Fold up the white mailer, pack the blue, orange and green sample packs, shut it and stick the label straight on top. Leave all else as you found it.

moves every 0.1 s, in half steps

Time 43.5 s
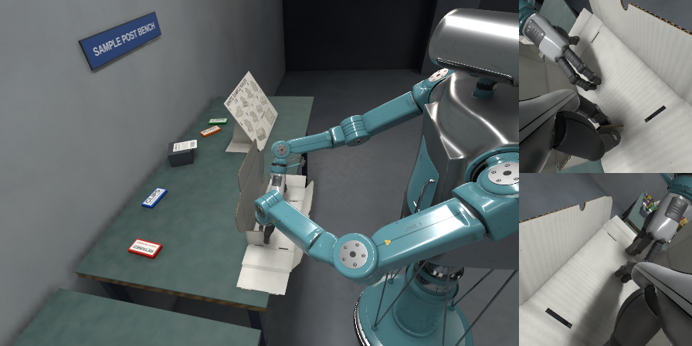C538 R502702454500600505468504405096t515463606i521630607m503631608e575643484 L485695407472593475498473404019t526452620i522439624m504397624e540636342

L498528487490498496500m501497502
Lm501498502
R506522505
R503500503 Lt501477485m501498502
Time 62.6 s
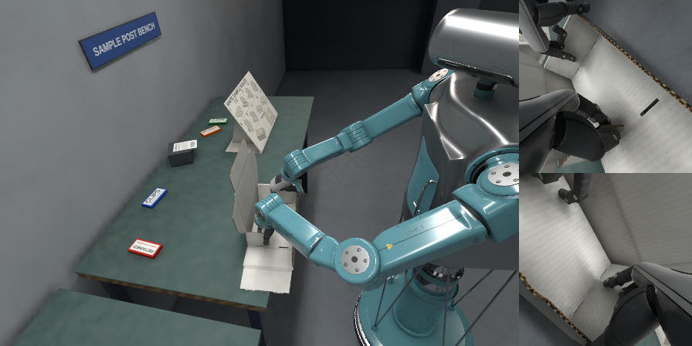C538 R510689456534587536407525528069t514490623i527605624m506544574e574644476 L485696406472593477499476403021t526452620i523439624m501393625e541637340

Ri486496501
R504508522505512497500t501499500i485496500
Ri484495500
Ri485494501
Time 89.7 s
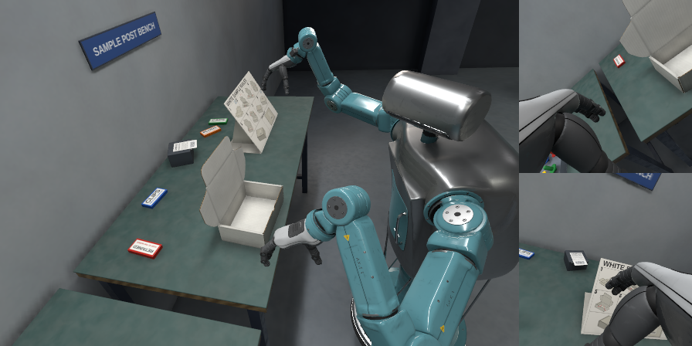C538 R503617534480594473420500560096t516488623i521605624m504606625e572634537 L507647352500600500599500489096t516512623i521394624m504394626e551647300

B513463557
B515459563
B517455569
B518453573
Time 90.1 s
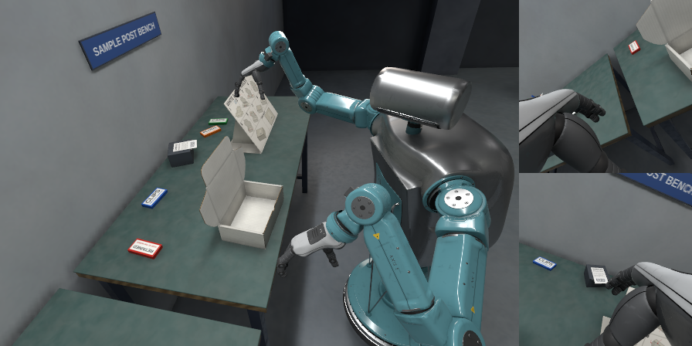C538 R476617525486594469409500542096t516488623i521605624m504606625e544634541 L517647347500600500600500509096t516512623i521394624m504394626e570647304

B519451576
B519450578
B519450579
B519450578
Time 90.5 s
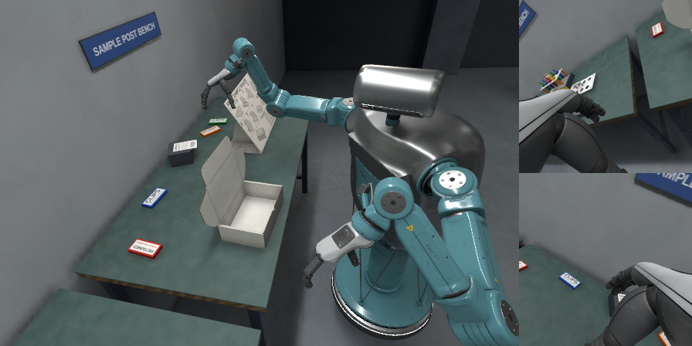C538 R447617506494594467402500519096t516488623i521605624m504606625e510634538 L529647344500600500595500533096t516512623i521394624m504394626e591647314

B519451576
B518453573
B516456569
B515460564
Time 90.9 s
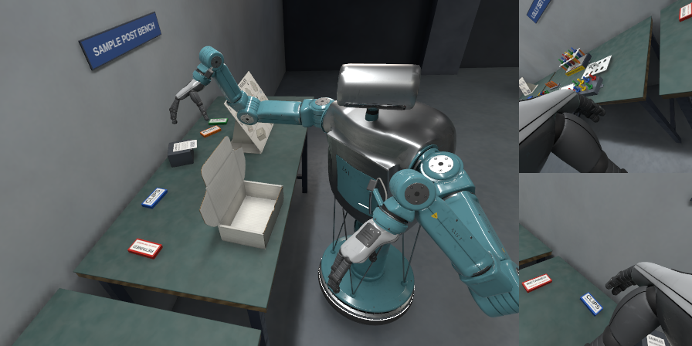C538 R425617484501594466400500497096t516488623i521605624m504606625e478634528 L541647343500600500585500553096t516512623i521394624m504394626e608647329

B513464557
B511468549
B509473541
B507479532
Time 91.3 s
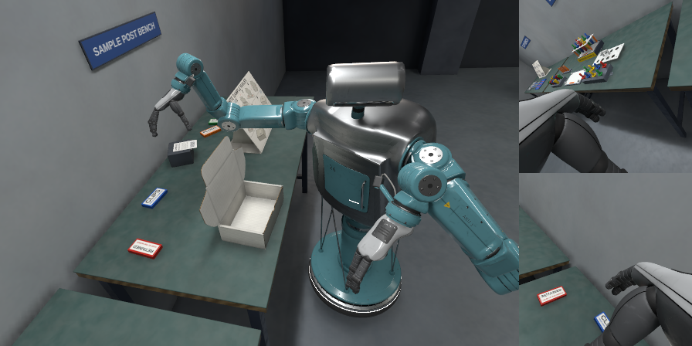C538 R414617467506594466401500483096t516488623i521605624m504606625e458634517 L548647344500600500577500564096t516512623i521394624m504394626e618647340

B505486522
B503492513
hold
hold
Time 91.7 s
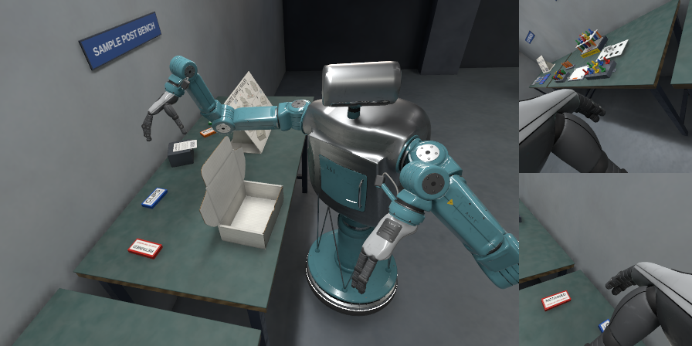C538 R412617462507594467402500479096t516488623i521605624m504606625e453634513 L550647344500600500574500567096t516512623i521394624m504394626e620647344

hold
hold
hold
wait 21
R472538510500510500500e505512539
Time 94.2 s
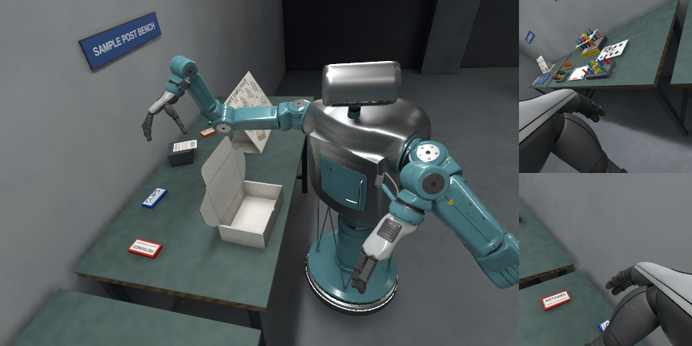C538 R412617462507594467402500480096t516488623i521605624m504606625e453634514 L550647344500600500574500567096t516512623i521394624m504394626e620647344

R446578522500522500500e511526569
R434596529500526500500e514538563
R434596527500526500500
R433596524500526500500
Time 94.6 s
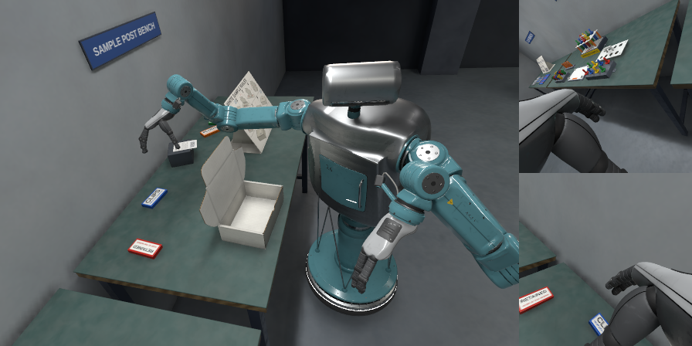C538 R401632467502594466400500494096t516488623i521605624m504606625e455641525 L550647345500600500574500567096t516512623i521394624m504394626e620647344

R435594525500526500500
R435594528499526501500
R434594527499526501500
R435594525500526500500
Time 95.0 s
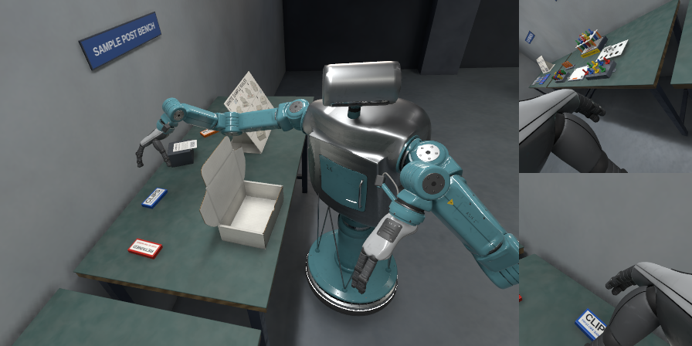C538 R387653472496594466401500513096t516488623i521605624m504606625e457649528 L550647345500600500574500567096t516512623i521394624m504394626e620647344

R436594524500526500500
R435594525501526501500
R438590522501524501500
R461556514500516503500
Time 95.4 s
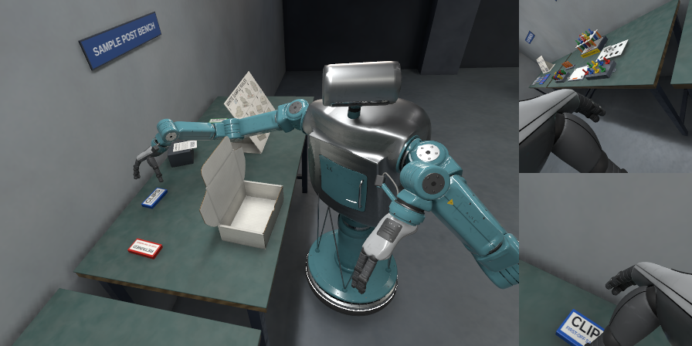C538 R371675478490594468406501533096t516488623i521605624m504606625e457654523 L550647345500600500574500567096t516512623i521394624m504394626e620647344

R486520504
hold
hold
hold
hold
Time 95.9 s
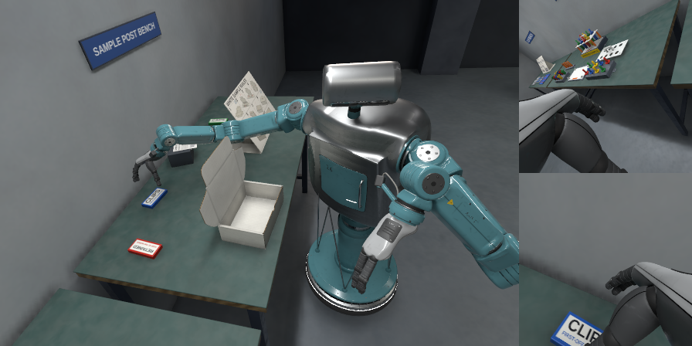C538 R369677479488594468407500536096t516488623i521605624m504606625e458655523 L550647344500600500574500567096t516512623i521394624m504394626e620647344

R503528500500502500500t500508501i500492501m500496500
R504556498t500514501i500486501m500490500
R504568498t499516501i500484501m500487500
R503560500t499513500i500486500m500487500
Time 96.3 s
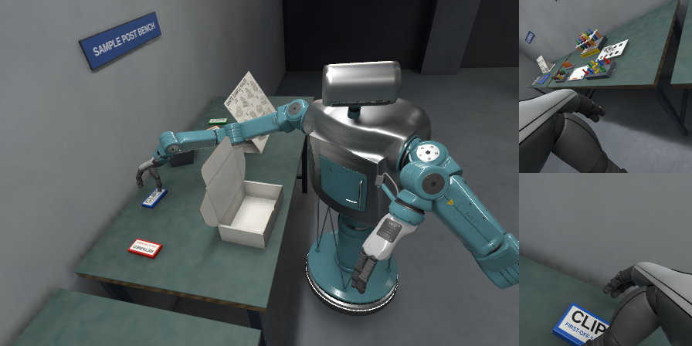C538 R369687478487594468407500536079t516501624i521592625m504597625e459659524 L550647344500600500574500567096t516512623i521394624m504394626e620647344

R501548501t500513500i500487500m500488500
R501540501t500513500i500489500m500488500
R500536500t500506500i500495500m500488500
R500532500t500504500i500497500m500495500
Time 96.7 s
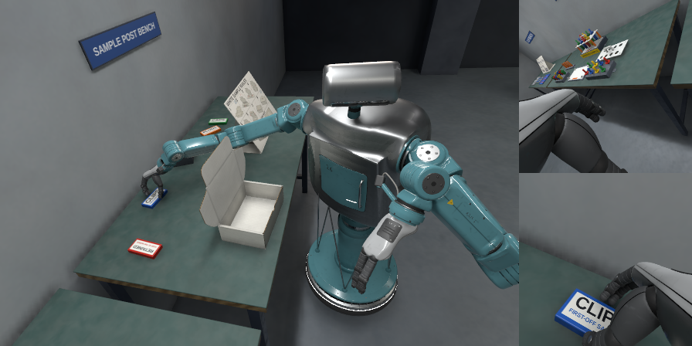C538 R370696479487594468407500536050t515515624i521578625m504582625e461662524 L550647344500600500574500567096t516512623i521394624m504394626e620647344

R500520500t500498500i501500500m500501500
Rt500507500i500496500m500501500
Ri499494500m500499500
Rt500509499i499493499m500498500
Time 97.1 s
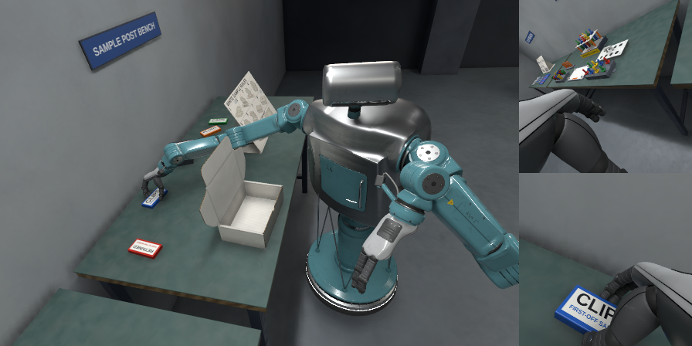C538 R370698479487594468407499537052t515514625i521579625m504581625e461663524 L550647344500600500574500567096t516512623i521394624m504394626e620647344

Rt500510499i500492499m500497500
Rt501511499i500491499m500497500
Rt501512499i500490499m500496500
Rt501513499
Rt501514498i499489499
R501504499500500497500
Rt501516497i499488498m500496499
Rt501517497i500487498m500495499
Rt501518497i500486498
Rt501519497i500486498
R501500499t502520497i499485498m500495499
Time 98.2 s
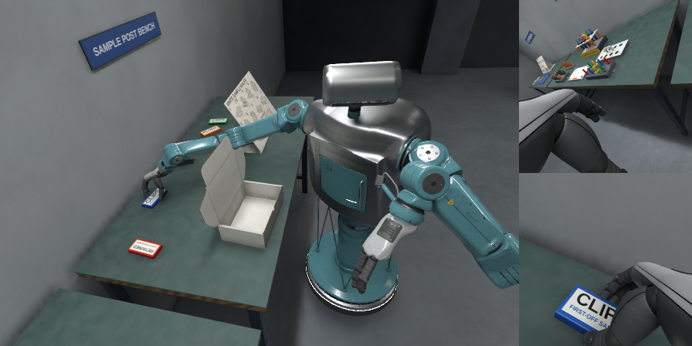C538 R370698479487594468407500537050t515514624i521579625m504580625e461663524 L550647345500600500574500567096t516512623i521394624m504394626e620647344

R501480499t502521496i499484497m500494499
R500452500t502522496
R499422501t502523496i499483497m500494499
R503410500t502524495i499482497
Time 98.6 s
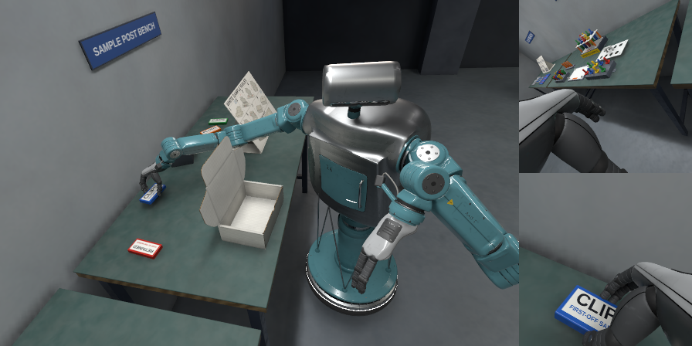C538 R370689479488594468407500537050t515514624i521579625m504580625e460660523 L550647344500600500574500567096t516512623i521394624m504394626e620647344

R514404494500494500500t502525495m500493499
R529404486500488500500
R547408480500480500500e495470520
R561414474500474500500t502524496m500494499
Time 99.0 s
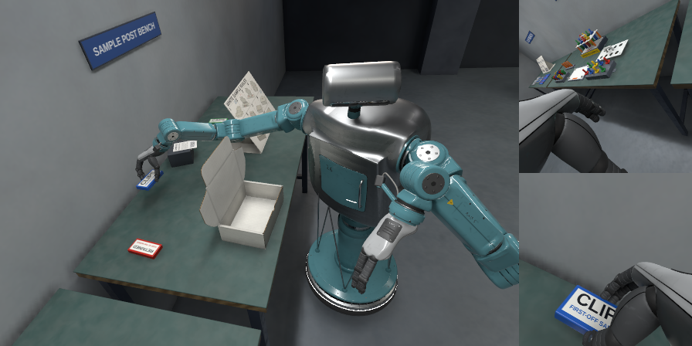C538 R374671476489594467405500531050t515515624i521579625m504579625e458654525 L550647344500600500574500567096t516512623i521394624m504394626e620647344

R569416471500472500500t502523496i500483497
R569416468499470499500t502522496i500484497
R569416468500470497500t502521496m501495499
R569416471501470499500t502520497i500485498
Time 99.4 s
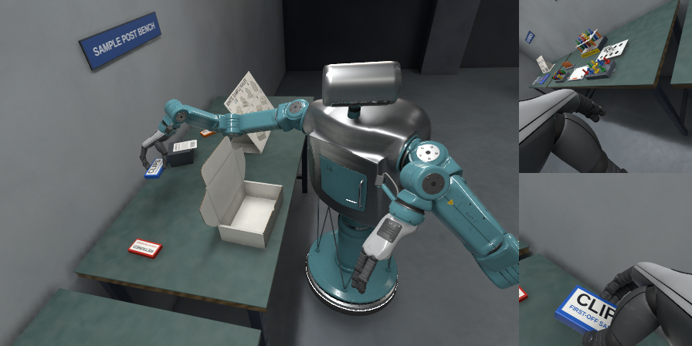C538 R389654470496594466401500511050t515514624i521578625m504579625e457649528 L550647344500600500574500567096t516512623i521394624m504394626e620647344

R569414468500470500500
R569414468499470499500i499486498
R570416466499470499500m500496499e489460477
R565422469501472499500t502520497e492452485
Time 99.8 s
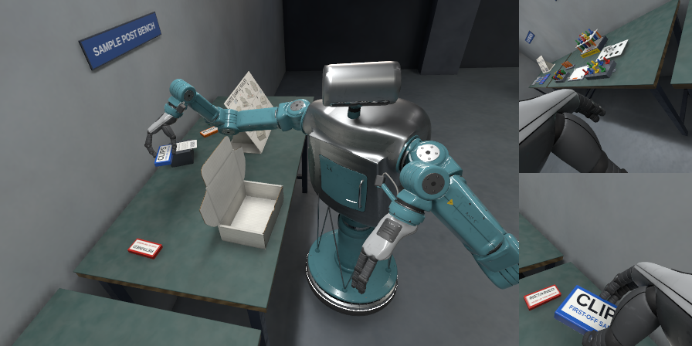C538 R404635464503594466401500490050t515514624i521578625m505579625e455642524 L550647344500600500574500567096t516512623i521394624m504394626e620647344

R540450482501482499500e495464493
R514482494
R500500500
hold
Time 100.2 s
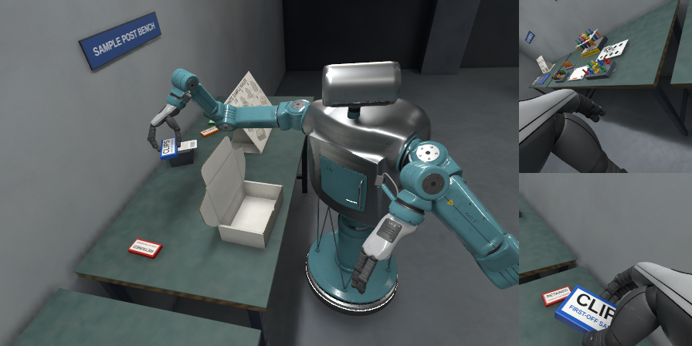C538 R411627460507594467402500479050t515514624i521579625m504580625e454637522 L550647344500600500574500567096t516512623i521394624m504394626e620647344

hold
hold
B500501498
B500504492
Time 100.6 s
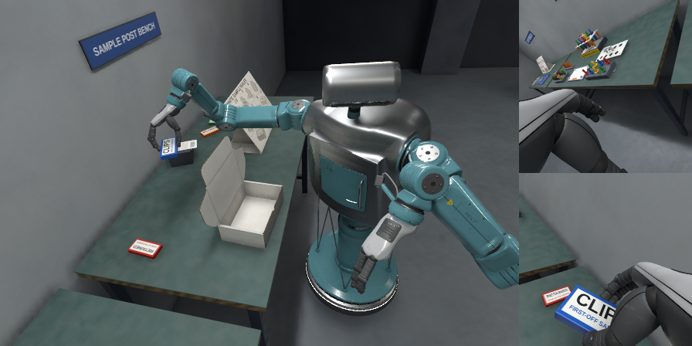C538 R411627461507594467402500479050t515514624i521579625m504580625e455637523 L550647344500600500575500567096t516512623i521394624m504394626e620647344

B499508483
B499512474
B499516465
B499519457
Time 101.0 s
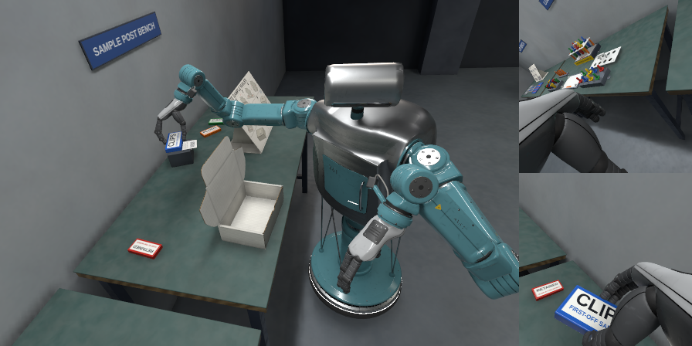C538 R413627471505594466401500487050t515514624i521579625m504580625e462637529 L543647344500600500579500561096t516512623i521394624m504394626e613647338

B499523450
B499526444
B500529438
B500531432
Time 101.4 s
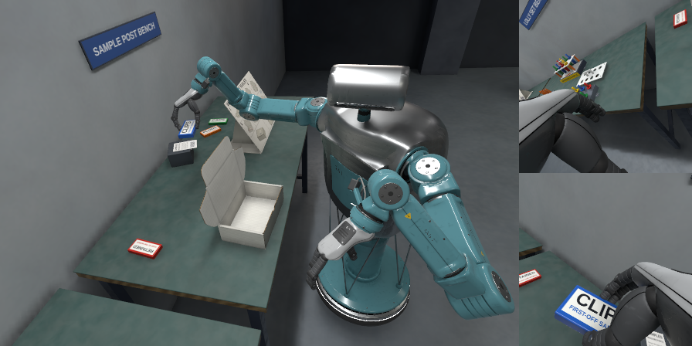C538 R423627495498594466400500507050t515514624i521579625m504580625e479637542 L526647346500600500590500544096t516512623i521394624m504394626e596647328

B500533428
B499534424
B499535422
B500536420
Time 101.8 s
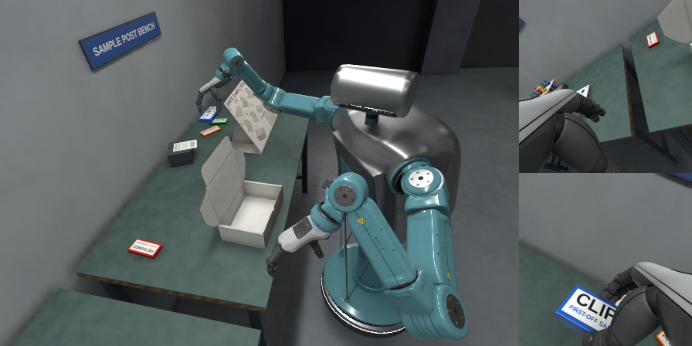C538 R439627519491594467404500527050t515514624i521579625m504580625e506637554 L509647352500600500597500525096t516512623i521394624m504394626e570647319

B500537420
B500536420
B500535422
B500534424
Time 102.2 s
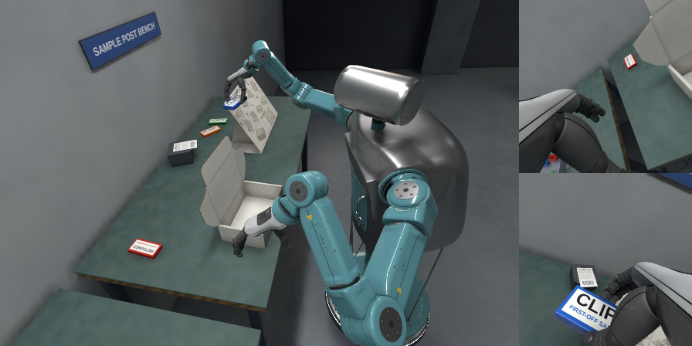C538 R466627545482594471415500552050t515514624i521579625m504580625e537637559 L488647364500600500600500497096t516512623i521394624m504394626e541647316

B499533427
B499531432
B499529437
B499526443
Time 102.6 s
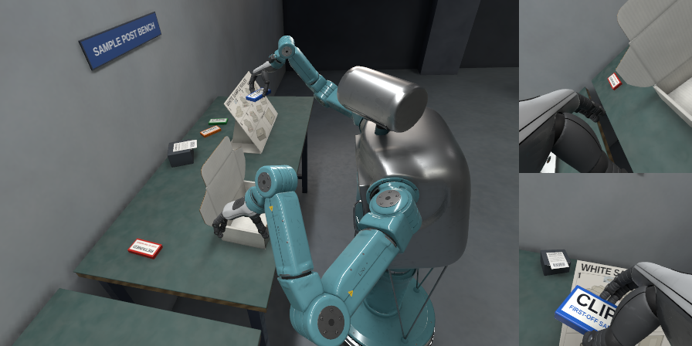C538 R491627558477594475427500569050t515514624i521579625m504580625e564637558 L475647377500600500597500477096t516512623i521394624m504394626e516647319

B499523450
B500519458
B500516465
B499512473
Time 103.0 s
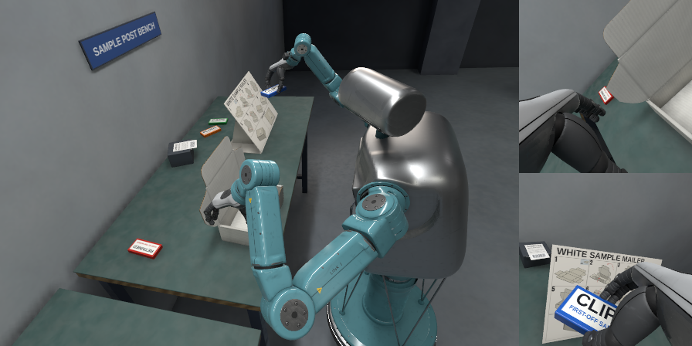C538 R506627564474594478436500577050t515514624i521579625m504580625e580637554 L468647386500600500594500465096t516512623i521394624m504394626e501647324

B499508482
B500504491
Rt503521496i500485497m499495499
hold
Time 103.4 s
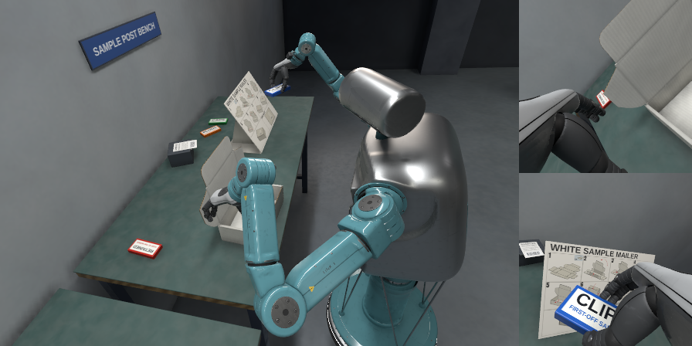C538 R509627565474594479438500579050t515514624i521579625m504580625e585637553 L467647388500600500593500463096t516512623i521394624m504394626e497647325

hold
hold
Rt502522496i499484497
hold
hold
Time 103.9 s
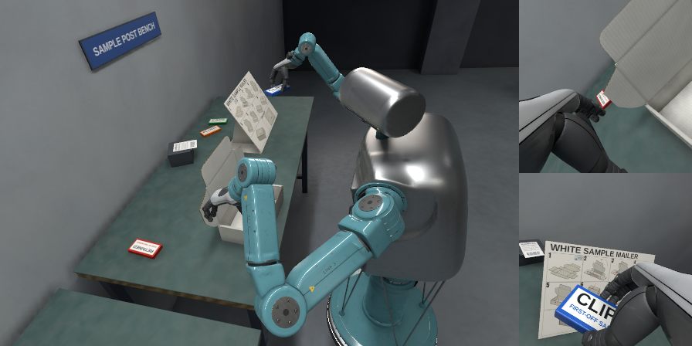C538 R509627565474594479438500579050t516515624i521579625m503579625e584637553 L467647388500600500593500463096t516512623i521394624m504394626e497647325

R490514457500494500500t501522496m501495499e509502502
R479530412500488500500e503512500
R475536392500486500500e494516498
R474536391500486500500e490508496
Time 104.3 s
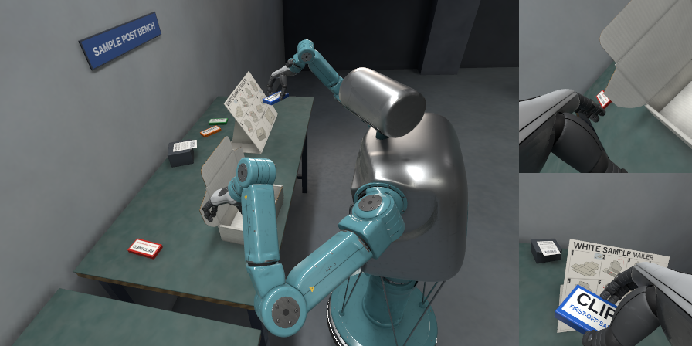C538 R506632550475594477433500574050t515515624i521579625m504580625e585639553 L467647388500600500593500463096t516512623i521394624m504394626e497647325

R474536394500486500500e481506494
R474534394497484500500e467512489
R475536392497484500500e458518484
R475536392500486500500
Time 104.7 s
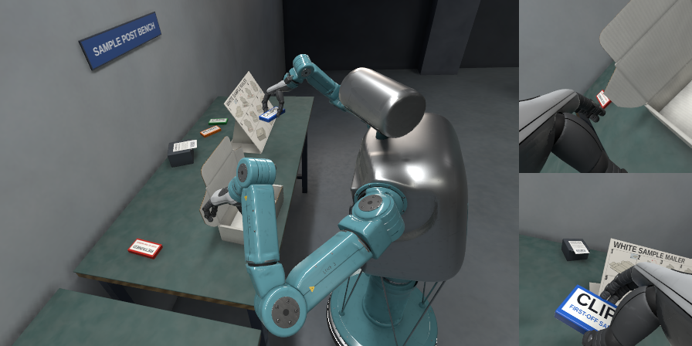C538 R501639530477594475426500568050t515515624i521579625m504580625e578642551 L467647388500600500593500463096t516512623i521394624m504394626e497647325

R475534392500486500500e454508480
R474536394499484499500e455500481
R474536394499486501500e450504475
R474534394499486501500
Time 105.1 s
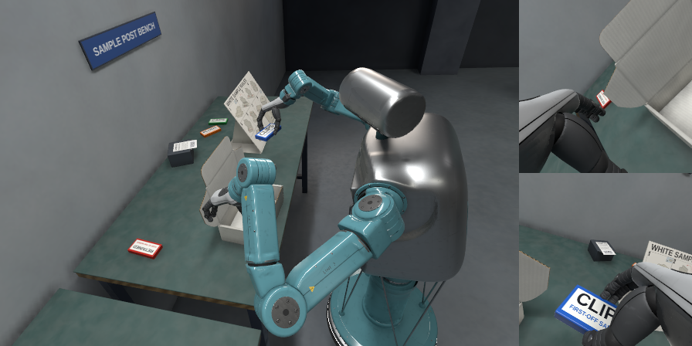C538 R495647504480594473419500559050t515515624i521579625m504580625e568643546 L467647388500600500593500463096t516512623i521394624m504394626e497647325

R475534392500484500500
R475536392500484500500
R474536394500486500500
R474536394499486499500
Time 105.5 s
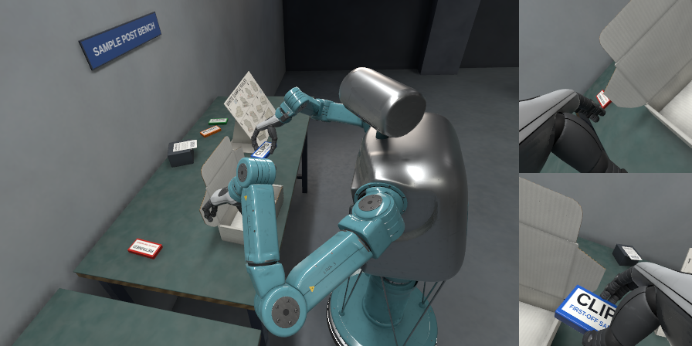C538 R490655481483594471413500549050t515515624i521579625m504580625e554647536 L467647388500600500593500463096t516512623i521394624m504394626e497647325

R475536392499486501500
R475536392499486501500e448512441
R474534394499486501500e452508436
R474534394500486500500e457506435
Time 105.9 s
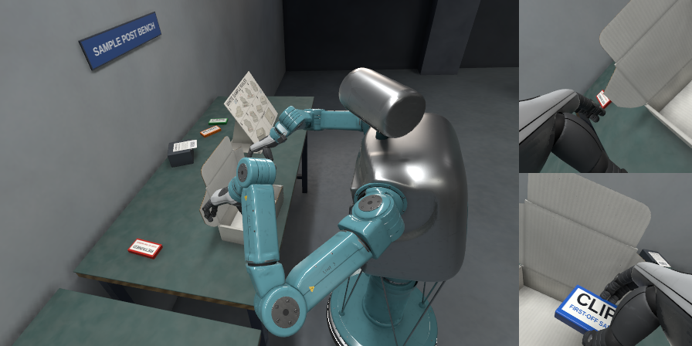C538 R485662461486594469409500541050t515515624i521579625m504580625e543650522 L467647388500600500593500463096t516512623i521394624m504394626e497647325

R475534392500486500500e460490437
R477532402499486501500e466488442
R485520439
hold
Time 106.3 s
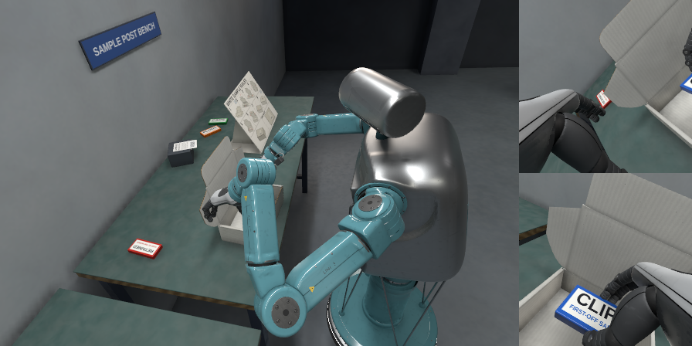C538 R480669439489594468405500532050t515515624i521579625m504580625e536648510 L467647388500600500593500463096t516512623i521394624m504394626e497647325

R500500500
hold
hold
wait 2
R500498503
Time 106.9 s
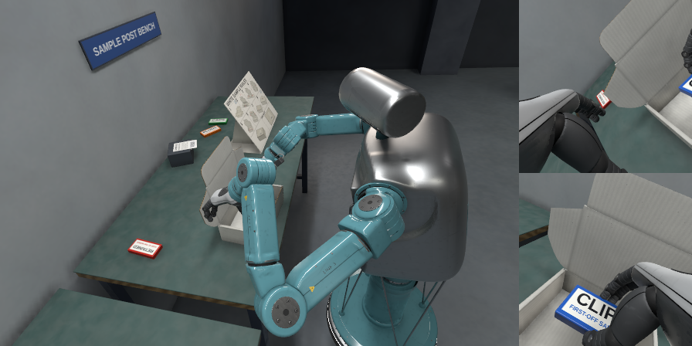C538 R480669439489594467405500532050t515515624i521579625m504580625e536649510 L467647388500600500593500463096t516512623i521394624m504394626e497647325

hold
hold
R500500500
hold
R496518502
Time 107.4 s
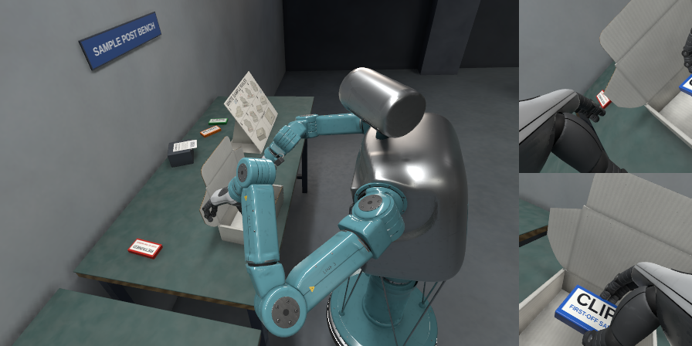C538 R480669439489594467405500532050t515515624i521579625m504580625e536649511 L467647388500600500593500463096t516512623i521394624m504394626e497647325

R488550505
R485576505
R489586503
R496580502e514536505
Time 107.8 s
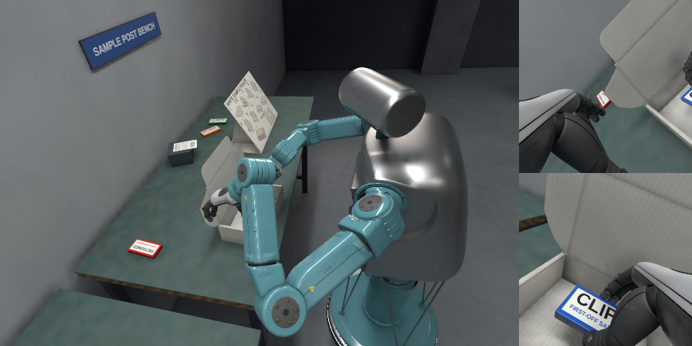C538 R478685440489594467405500532050t515515624i521579625m504580625e538657511 L467647388500600500593500463096t516512623i521394624m504394626e497647325

R499570501
R499556501
R500542500
R501526499
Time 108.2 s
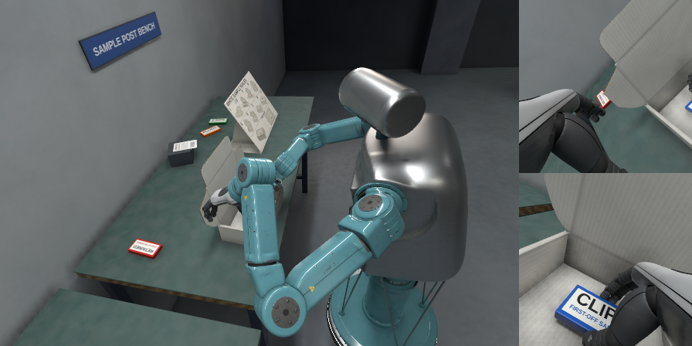C538 R478695440489594467405500532050t515515624i521579625m504580625e541662512 L467647388500600500593500463096t516512623i521394624m504394626e497647325

hold
R500502500
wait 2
R500502500t500511499i500492499m500497500
Rt501500500i500499500m500499500
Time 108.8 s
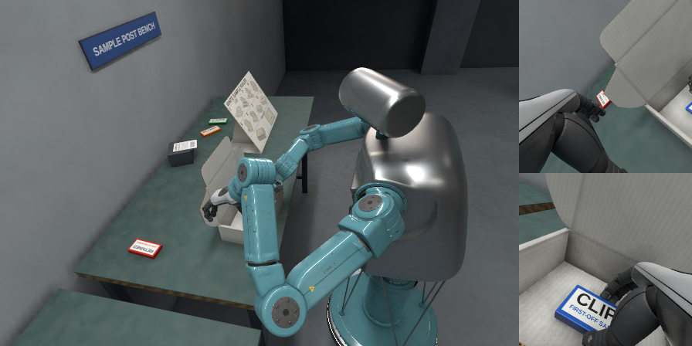C538 R478697440489594467405500532051t515514624i521579625m504580625e541663512 L467647388500600500593500463096t516512623i521394624m504394626e497647325

R500504500t500499500i500501500m500501500
Rt500499500i500502500m500502500
R500500500t500499500i500502500m500503500
R500494500t500498500i500503500m500503500 L500498500
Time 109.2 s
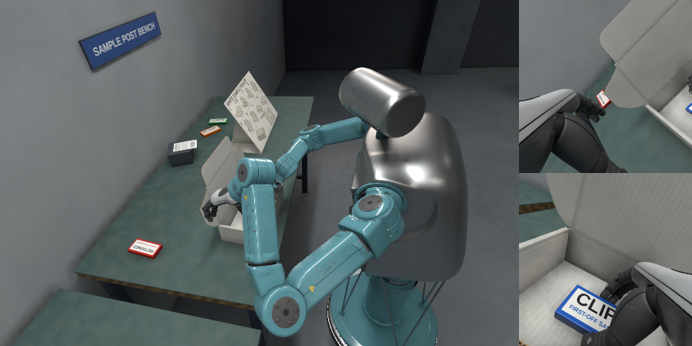C538 R478697440489594467405500532055t515512624i521581625m504582625e541664511 L467647388500600500593500463096t516512623i521394624m504394626e497647325

R500470500t500492500i500508500m500509500 L494488500e499484499
R503444500t500487500i500513500m500513500 L490476502e497470497
R508416497t500484500i500515500m500516500 L489468501e496464499
R515400498t500484499i500513500m500516500 L489468501e496466499
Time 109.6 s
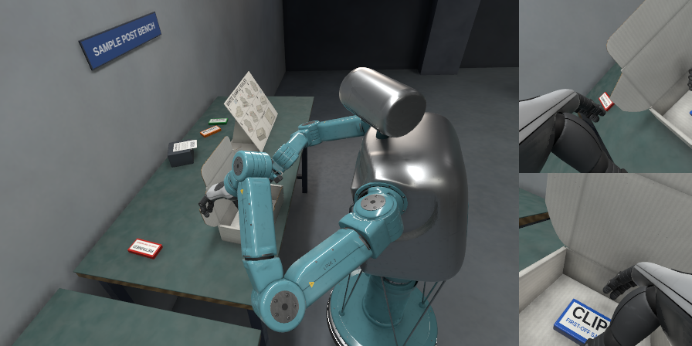C538 R478686439489594467405500532081t515499625i521595625m504595625e539658512 L466643388500600500593500463096t516512623i521394624m504394626e497642325

R520398507501498499500t500489498i500508500m500511500 L489470501e497468497
R526410525504498498500i500506499 L489468501e497468500
R536434553507496498500 L489468501e497468503
R546456581507494498500 L487468502e497468503
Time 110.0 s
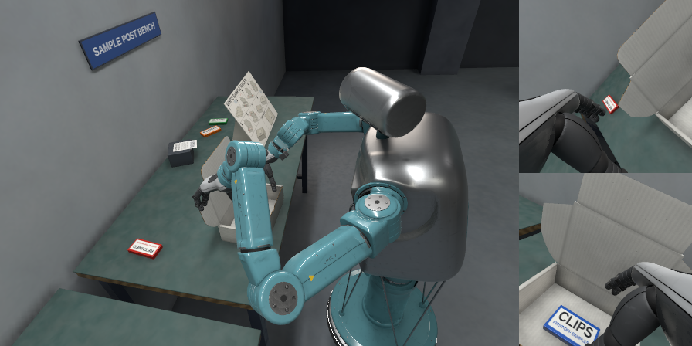C538 R484667445490595470405499530096t515488623i521605625m504606625e539648516 L463636388500600500593500463096t516512623i521394624m504394626e496635325

R551470599508494497500 L487468502e499468501
R553476606511494497500 L487468502e500468500
R554478607511494497500 L489468501e500466503
R556480609511494497500 L489470501e500472503
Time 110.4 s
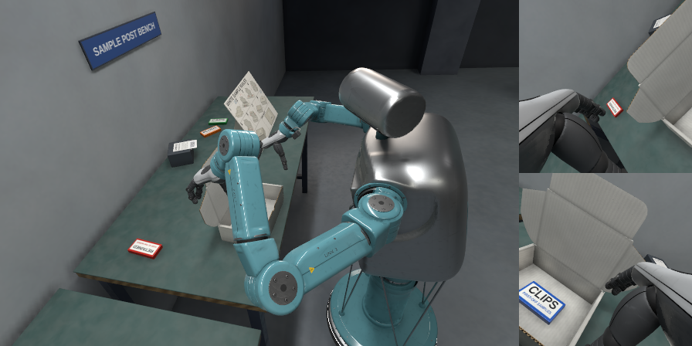C538 R497661470492597477403499526096t515488623i521605624m504606625e551645533 L460628389500600500593500463096t516512623i521394624m504394626e496628326

R555480610511494497500 L490468502e500468506
R555480610510494495500 L489468501e500470506
R556480609510494495500 L489468501e502472504
R556480609511494497500 L487470502e500468508
